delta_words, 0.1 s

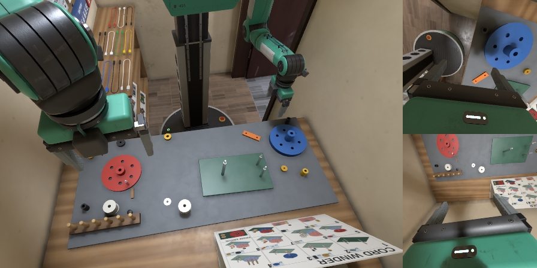R -152 340 182, 0 100 0, 97 0 25, 110. L 318 721 638, 0 100 0, 21 0 -98, 110. Base. Camera 851, 0 83 56, 100 0 0

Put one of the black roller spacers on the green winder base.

R left 3 down 4 away 1 cw 1 close 40 L right 5 down 2 ccw 1 close 40 B500500500
